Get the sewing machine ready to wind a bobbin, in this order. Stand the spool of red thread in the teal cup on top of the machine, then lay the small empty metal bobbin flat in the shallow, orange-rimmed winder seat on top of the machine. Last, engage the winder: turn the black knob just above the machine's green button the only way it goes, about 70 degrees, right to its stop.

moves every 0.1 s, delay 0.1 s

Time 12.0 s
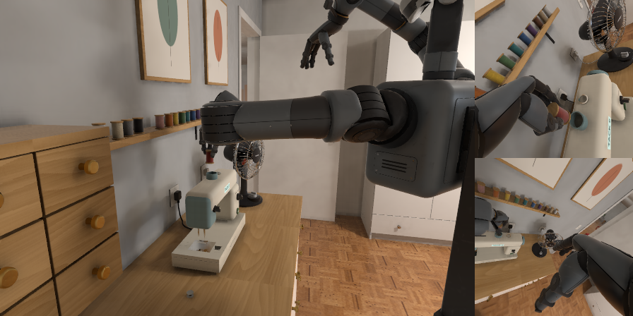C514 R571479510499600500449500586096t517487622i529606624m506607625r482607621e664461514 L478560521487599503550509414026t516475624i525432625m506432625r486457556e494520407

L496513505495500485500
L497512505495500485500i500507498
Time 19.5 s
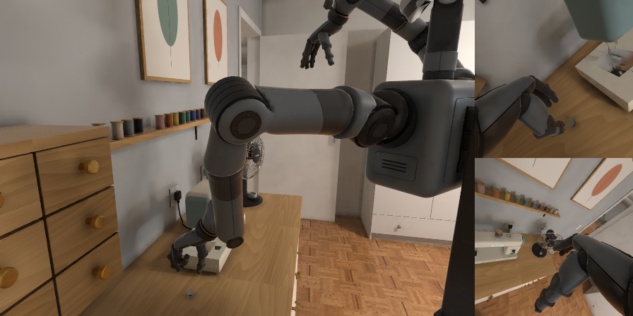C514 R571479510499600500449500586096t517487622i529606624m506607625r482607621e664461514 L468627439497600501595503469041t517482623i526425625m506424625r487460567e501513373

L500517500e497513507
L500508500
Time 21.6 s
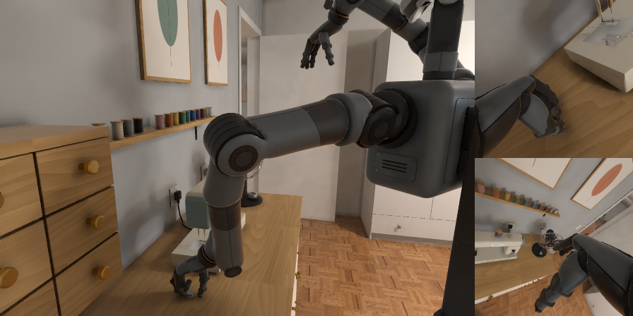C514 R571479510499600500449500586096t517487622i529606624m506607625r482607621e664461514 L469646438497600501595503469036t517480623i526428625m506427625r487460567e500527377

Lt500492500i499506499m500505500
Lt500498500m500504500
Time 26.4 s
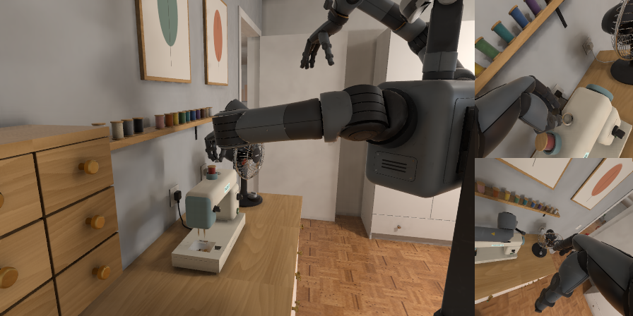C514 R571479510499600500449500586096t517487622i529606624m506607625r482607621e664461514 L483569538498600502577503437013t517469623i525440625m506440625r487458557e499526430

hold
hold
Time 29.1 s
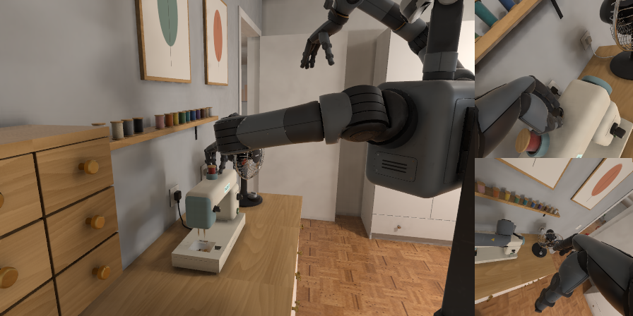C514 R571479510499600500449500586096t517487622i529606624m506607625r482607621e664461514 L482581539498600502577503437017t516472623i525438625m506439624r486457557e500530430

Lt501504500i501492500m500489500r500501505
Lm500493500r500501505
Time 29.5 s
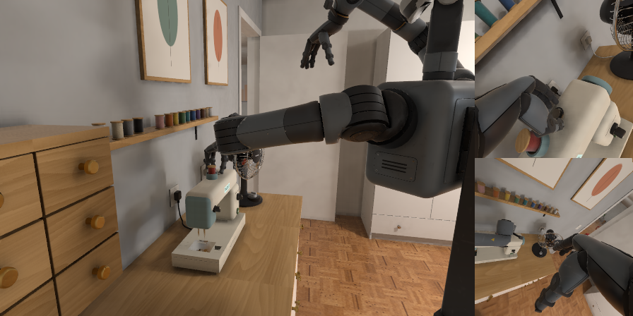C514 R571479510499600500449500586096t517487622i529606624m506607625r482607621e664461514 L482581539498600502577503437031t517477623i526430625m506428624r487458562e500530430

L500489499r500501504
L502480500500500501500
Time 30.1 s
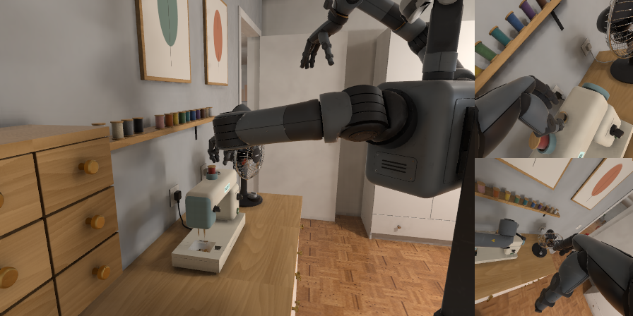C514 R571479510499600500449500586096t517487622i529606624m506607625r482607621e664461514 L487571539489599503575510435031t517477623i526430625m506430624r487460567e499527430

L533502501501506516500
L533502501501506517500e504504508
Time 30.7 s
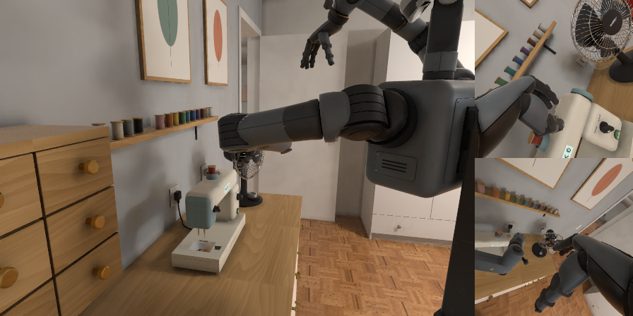C514 R571479510499600500449500586096t517487622i529606624m506607625r482607621e664461514 L507571540455589508557535426031t517477623i526430625m506430624r487460567e502529435

L531511501501507517500
L527516500500506516500
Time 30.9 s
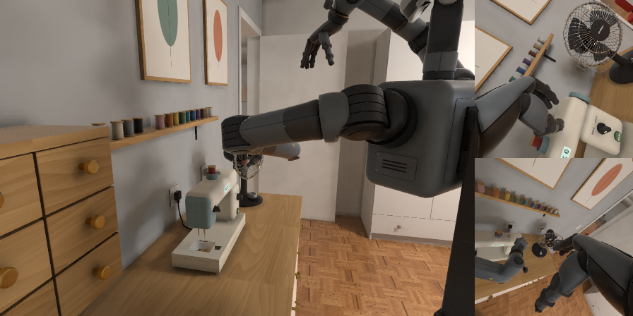C514 R571479510499600500449500586096t517487622i529606624m506607625r482607621e664461514 L514572540444582512548543423031t517477623i526430625m506430624r487460567e504531438

L522522500500506516500
L517526500500506517500
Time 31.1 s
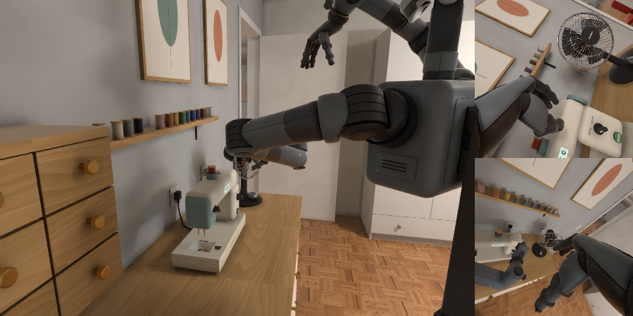C514 R571479510499600500449500586096t517487622i529606624m506607625r482607621e664461514 L518575540437577514541547422031t517477623i526430625m506430624r487460567e506533441

L510530499501506517500e510510510
L505531499501506516500
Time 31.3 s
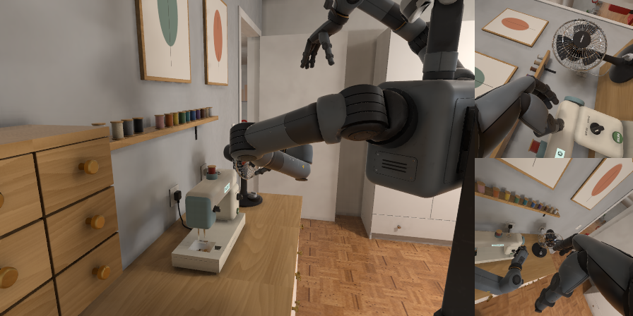C514 R571479510499600500449500586096t517487622i529606624m506607625r482607621e664461514 L522582540427566518528553420031t517477623i526430625m506430624r487460567e508537443

L501531499501506516500
L499533498500507516500
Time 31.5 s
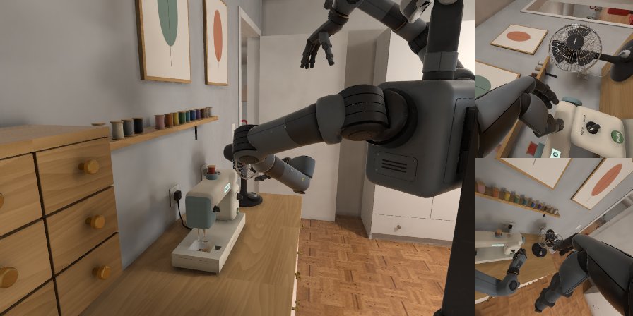C514 R571479510499600500449500586096t517487622i529606624m506607625r482607621e664461514 L523586540422559521521556420031t517477623i526430625m506430624r487460567e511539445

L498532499500507516500
L497532499500506516500e513514506
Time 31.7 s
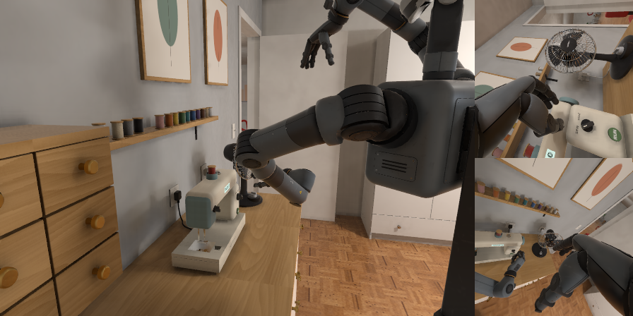C514 R571479510499600500449500586096t517487622i529606624m506607625r482607621e664461514 L522595540415546526507558419031t517477623i526430625m506430624r487460567e513542446

L497531499501506516500e515514508
L497531498501506516500
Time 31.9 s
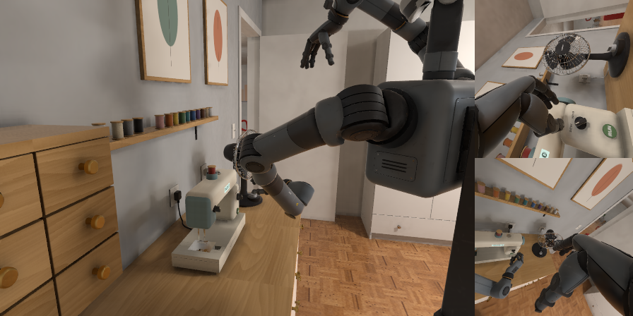C514 R571479510499600500449500586096t517487622i529606624m506607625r482607621e664461514 L521601540411535530496559419031t517477623i526430625m506430624r487460567e516545447

L498526498500505513500
L498517499500504509500
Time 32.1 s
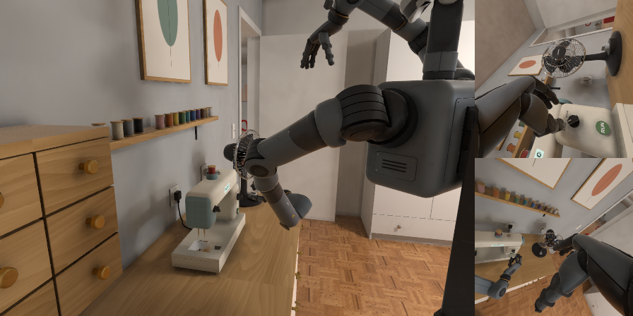C514 R571479510499600500449500586096t517487622i529606624m506607625r482607621e664461514 L521608539409524534486558420031t517477623i526430625m506430624r487460567e519549449

L499509500500502505500
L500504499
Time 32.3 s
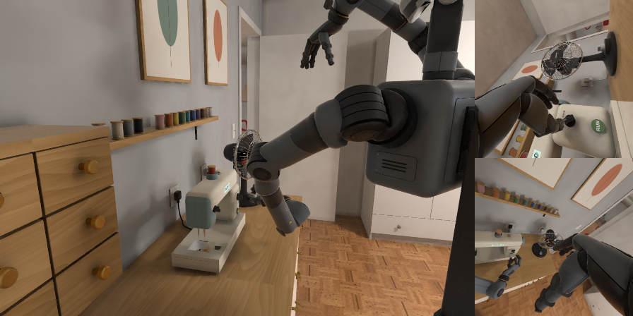C514 R571479510499600500449500586096t517487622i529606624m506607625r482607621e664461514 L520610540409519536481558421031t517477623i526430625m506430624r487460567e522552449

hold
hold
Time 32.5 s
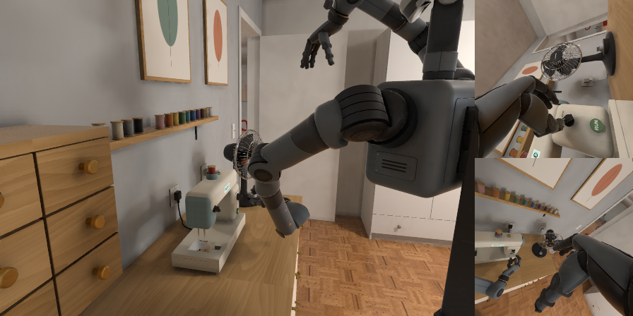C514 R571479510499600500449500586096t517487622i529606624m506607625r482607621e664461514 L520611539408518536480557421031t517477623i526430625m506430624r487460567e522553449

hold
L491502503
L483504505
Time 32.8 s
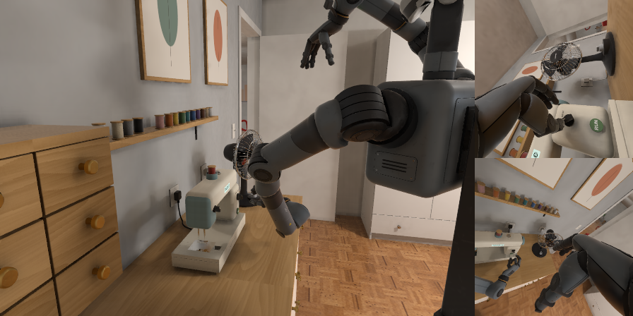C514 R571479510499600500449500586096t517487622i529606624m506607625r482607621e664461514 L520611539409518536480557421031t517477623i526430625m506430624r487460567e522553449

L479504506
L480504507
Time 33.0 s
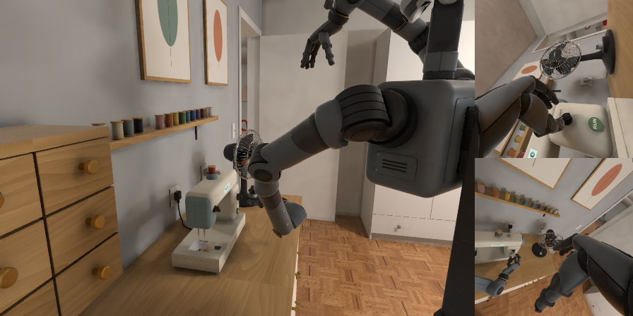C514 R571479510499600500449500586096t517487622i529606624m506607625r482607621e664461514 L518612540408518536480557421031t517477623i526430625m506430624r487460567e522553449

L482504507
L486503505
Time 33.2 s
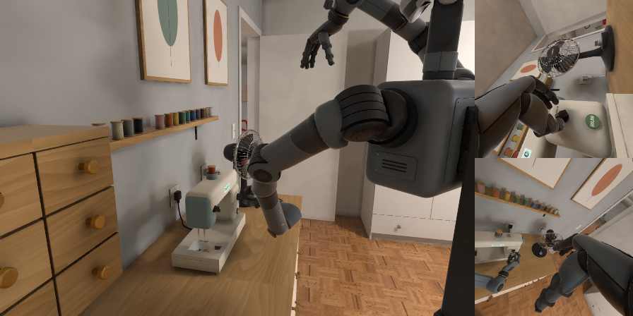C514 R571479510499600500449500586096t517487622i529606624m506607625r482607621e664461514 L512613542408518536480557421031t517477623i526430625m506430624r487460567e522553449

L493501503
L498500501
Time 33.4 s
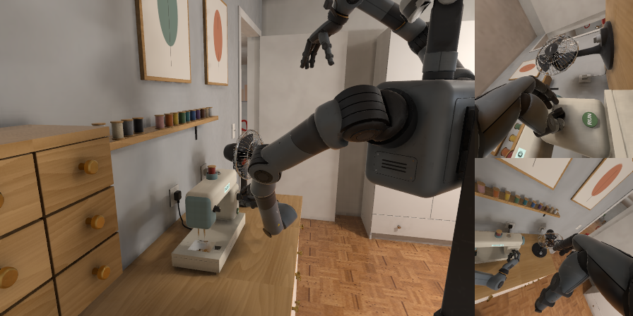C514 R571479510499600500449500586096t517487622i529606624m506607625r482607621e664461514 L510614543408518536480557421031t517477623i526430625m506430624r487460567e523553449

hold
hold
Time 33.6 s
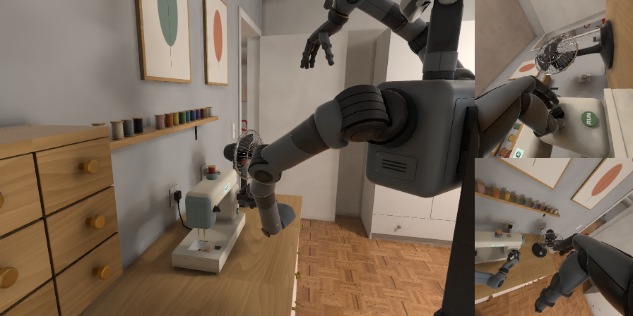C514 R571479510499600500449500586096t517487622i529606624m506607625r482607621e664461514 L508614544408518536480557421031t517477623i526430625m506430624r487460567e523553449

Lt500496500i499506500m500504501
hold
Lt500496500i499506500m500505500
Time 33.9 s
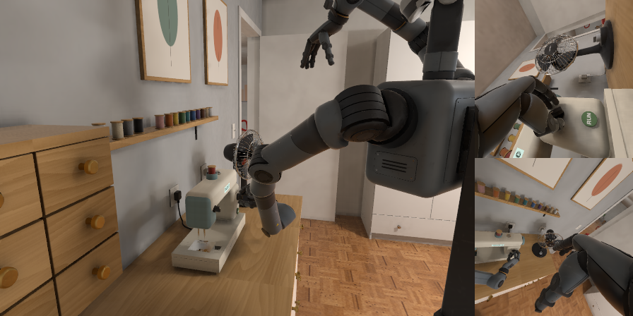C514 R571479510499600500449500586096t517487622i529606624m506607625r482607621e664461514 L508614544409518536480557421026t517475623i525433625m506431625r487460567e523553449

Lt500496500i499506500m500506500
Li499506500m500506500
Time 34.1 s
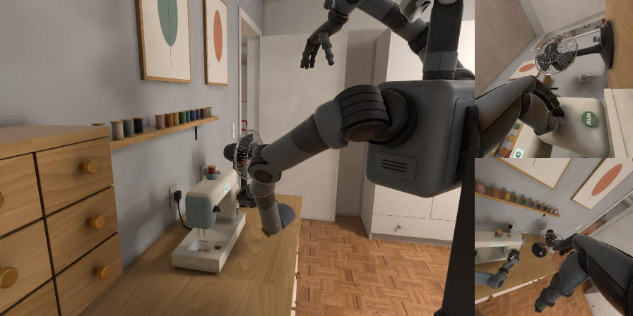C514 R571479510499600500449500586096t517487622i529606624m506607625r482607621e664461514 L508614544409518536480557421022t517473623i525436625m506434625r487460567e523553449

Lt500497500i499506500m500505500
Lt500496500i499507499m500506499
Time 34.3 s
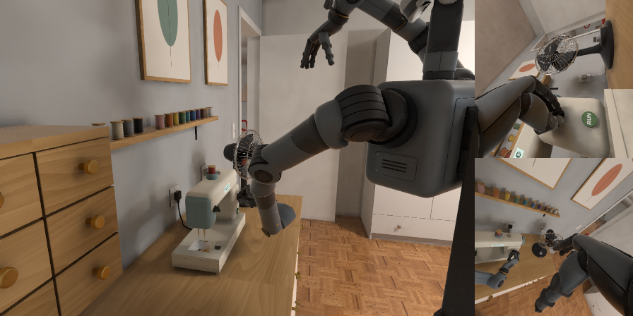C514 R571479510499600500449500586096t517487622i529606624m506607625r482607621e664461514 L509614544409518536480557421015t517471623i525440625m506438625r487460567e523553449

Lt500496500i500502499m500506499
Lt500496500i500501499m500505500
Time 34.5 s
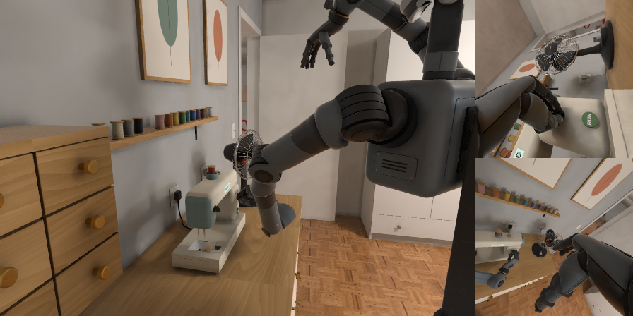C514 R571479510499600500449500586096t517487622i529606624m506607625r482607621e664461514 L509613544409518536480557421012t517469623i525441626m506440625r487460567e523553449

Lt500496500m500499500
Lt500496500
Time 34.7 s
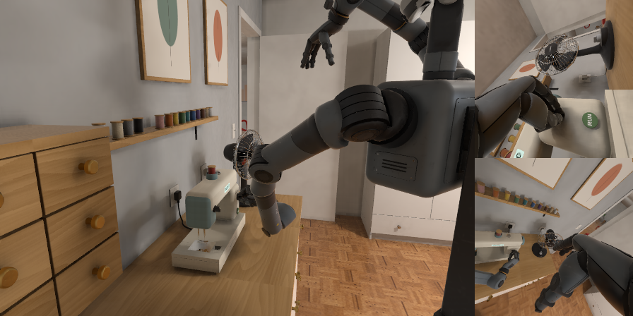C514 R571479510499600500449500586096t517487622i529606624m506607625r482607621e664461514 L509613544409518536480557421008t517467624i525442625m506442625r487460567e523553449

Lt500497499i500503499m500504498
Lt501491497i499507498m500509497r500500498
Lt501484494i499511496m500512495r500500497
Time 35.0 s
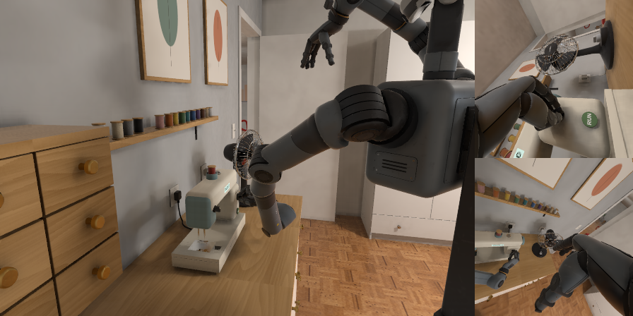C514 R571479510499600500449500586096t517487622i529606624m506607625r482607621e664461514 L509614544409518536480557421007t517465623i525441625m506441625r487460567e523553449

L499500499496500501500t502483494i499511496m500512495r500500497
L499500499488500503500i499511496r500500497
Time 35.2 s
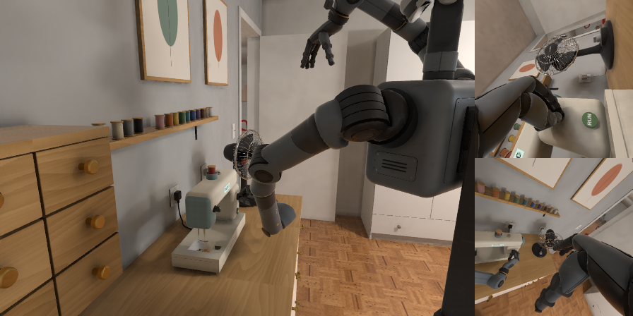C514 R571479510499600500449500586096t517487622i529606624m506607625r482607621e664461514 L509613544409518536480557420005t517464623i524443625m506443625r487460564e523553449

L499500500483500504500r500500497e489482502
L499500500481500504500r500500497
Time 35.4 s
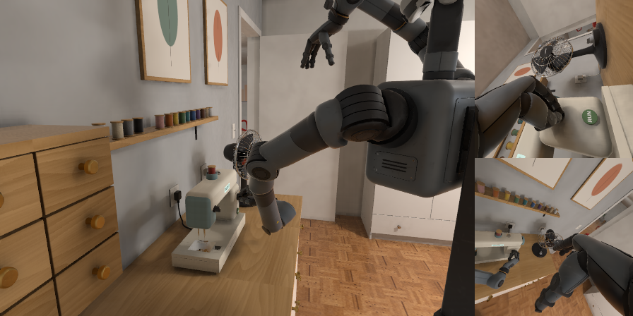C514 R571479510499600500449500586096t517487622i529606624m506607625r482607621e664461514 L509613544408519535479551416004t517464623i524443625m506443624r487460563e521551449

L499501500481500504500t501483493m500509496r500500497
L499501500481499505500
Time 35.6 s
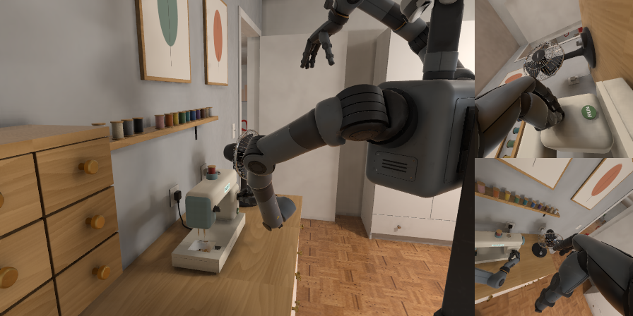C514 R571479510499600500449500586096t517487622i529606624m506607625r482607621e664461514 L509613544408521532476534409004t518464623i524443625m506444624r487460561e519547450

L499501500481499505500r500499497
L498500500481499504500
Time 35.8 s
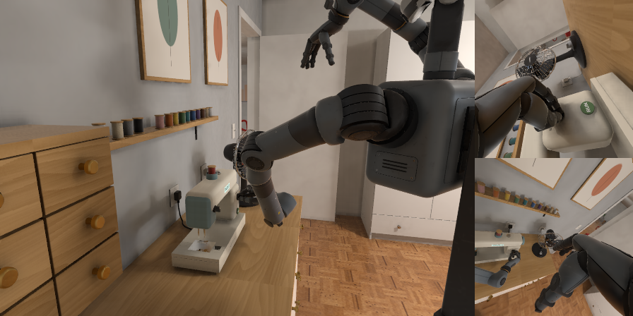C514 R571479510499600500449500586096t517487622i529606624m506607625r482607621e664461514 L509613544407521530476524406004t517464623i524442625m506444624r487460560e517544450

L498500499481499504500e496485504
L498500499481500504500r500499499
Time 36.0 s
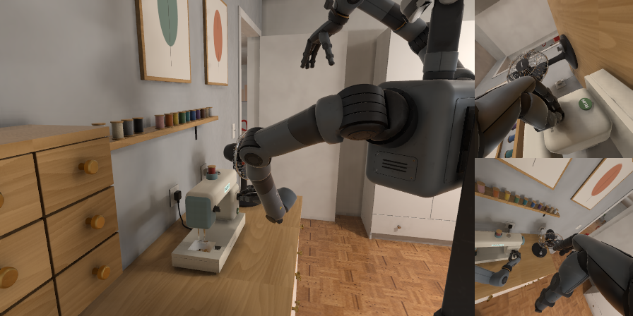C514 R571479510499600500449500586096t517487622i529606624m506607625r482607621e664461514 L509613544406522526475510404004t517464623i524443625m506444624r487459558e516542450

L498501499481500505500
L498501499481499505500
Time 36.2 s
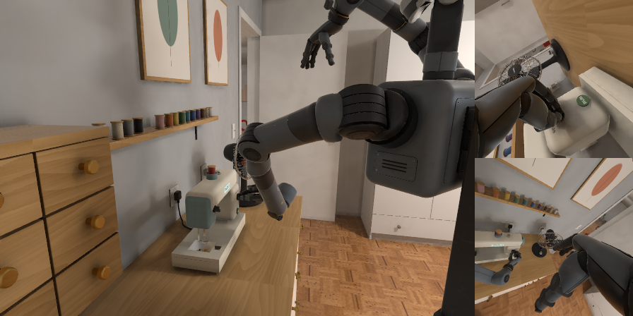C514 R571479510499600500449500586096t517487622i529606624m506607625r482607621e664461514 L509613544405522523475491404004t517464623i524443625m506444624r487458557e516539452

L498500500481499504500
L498500500481499504500e504488509
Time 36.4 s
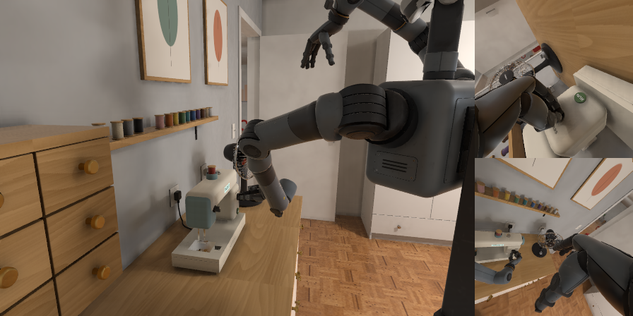C514 R571479510499600500449500586096t517487622i529606624m506607625r482607621e664461514 L509614544404522520475477406004t517464623i524443625m506444624r487458557e516536453

L498500499481499505500
L498500499482499505500
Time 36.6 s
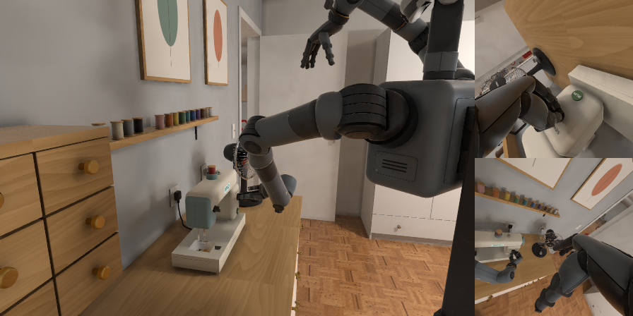C514 R571479510499600500449500586096t517487622i529606624m506607625r482607621e664461514 L509614544404521517476463410004t517464623i524443625m506444624r487458557e517534455

L498500499482499505500
L498500499481499505500
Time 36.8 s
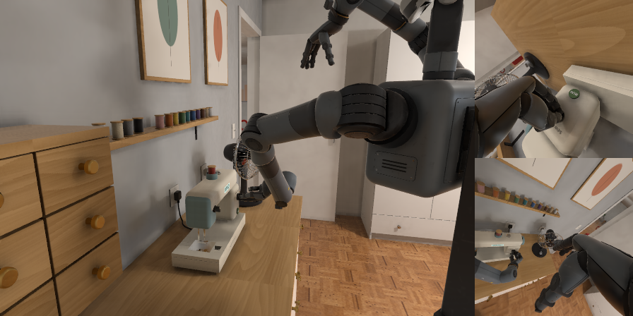C514 R571479510499600500449500586096t517487622i529606624m506607625r482607621e664461514 L509614544403519514478451416004t517464623i524443625m506444624r487458557e518532457

L498500499481499504500
L498500499481498504500e513494512
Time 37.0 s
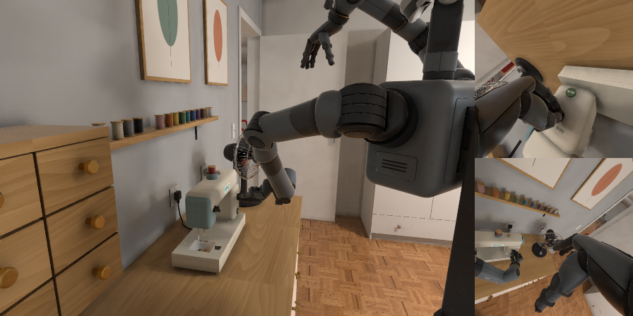C514 R571479510499600500449500586096t517487622i529606624m506607625r482607621e664461514 L509614544402518512480438424004t517464623i524443625m506444624r487458557e520531459

L498500499485499504500
hold
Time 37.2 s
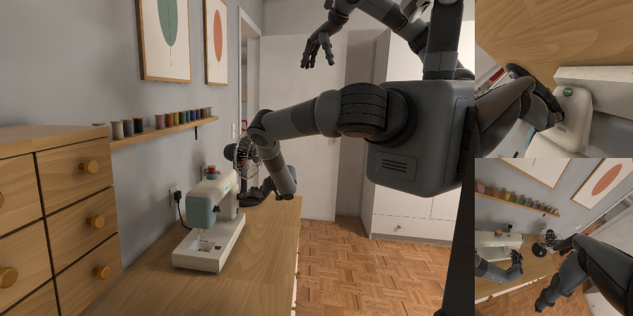C514 R571479510499600500449500586096t517487622i529606624m506607625r482607621e664461514 L509614544402516509482428433004t518464623i524442625m506445624r487458557e523530462

hold
L498499498500499500500m500506497r500499499
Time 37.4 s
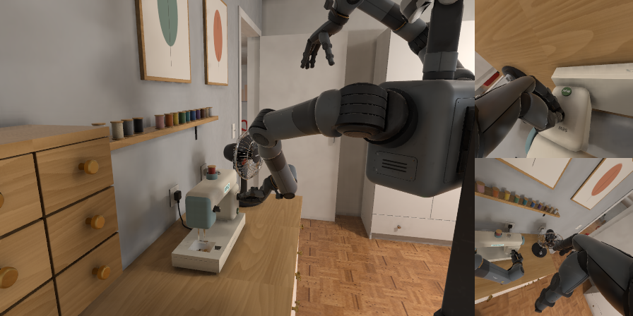C514 R571479510499600500449500586096t517487622i529606624m506607625r482607621e664461514 L509614544402515509483426435004t518465623i524442625m506446624r487458557e524530463

hold
hold
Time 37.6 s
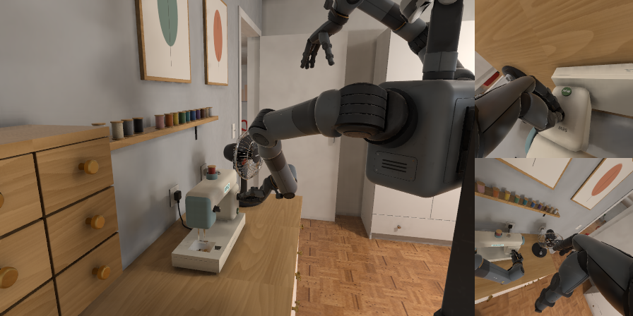C514 R571479510499600500449500586096t517487622i529606624m506607625r482607621e664461514 L509614544402516508483426435004t518465623i524442625m506445624r486457556e524530463

Lt500491497i499506498m500503499
Lt499500500i500501500m500501500r500501501
Lt500501500i500499500m500499500
Lt500501500i500499500m500498500
Lt500502500i500498500m500498500
